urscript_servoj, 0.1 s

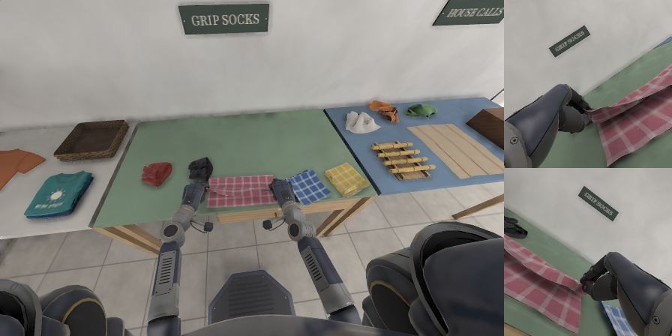R joints -8 -20 1 98 34 0 -30, 476 -141 862, 65 13 -75, 75 4 66, 0, tips 13 42 124, 23 52 126, 6 51 126, -13 47 122, -28 49 109. L joints 18 -14 -12 94 80 -23 -83, 499 140 862, 62 -23 -75, -73 16 -66, 0, tips 14 -52 120, 18 -58 126, 4 -51 123, -11 -46 120, -28 -51 110. Torso joints 637. Base. Camera 106 -9 1491, 61 -7 -79, -12 -99 0
servoj([-0.1466, -0.3405, 0.0145, 1.7113, 0.6006, -0.0010, -0.5275]) # right
rq_move(255) # right
set_thumb([0.013, 0.042, 0.124]) # right
set_index([0.023, 0.052, 0.126]) # right
set_middle([0.006, 0.051, 0.126]) # right
set_ring([-0.013, 0.047, 0.122]) # right
set_little([-0.028, 0.049, 0.109]) # right
servoj([0.3153, -0.2386, -0.2031, 1.6392, 1.3979, -0.3932, -1.4505]) # left
rq_move(255) # left
set_thumb([0.014, -0.052, 0.120]) # left
set_index([0.018, -0.058, 0.126]) # left
set_middle([0.004, -0.051, 0.123]) # left
set_ring([-0.011, -0.046, 0.120]) # left
set_little([-0.028, -0.051, 0.110]) # left
set_torso([0.637])
set_base([0.000, 0.000, 0.0000])

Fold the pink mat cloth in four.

servoj([-0.2258, -0.3483, 0.0684, 1.6979, 0.6144, 0.0350, -0.5205]) # right
set_thumb([0.019, 0.074, 0.107]) # right
set_index([0.019, 0.031, 0.116]) # right
set_middle([0.005, 0.041, 0.120]) # right
set_ring([-0.013, 0.048, 0.122]) # right
set_little([-0.027, 0.050, 0.109]) # right
servoj([0.3167, -0.2494, -0.2014, 1.6286, 1.4749, -0.3889, -1.5345]) # left
set_thumb([0.018, -0.070, 0.110]) # left
set_index([0.020, -0.038, 0.117]) # left
set_middle([0.005, -0.046, 0.121]) # left
set_little([-0.027, -0.051, 0.110]) # left
set_base([0.000, 0.000, 0.0001])
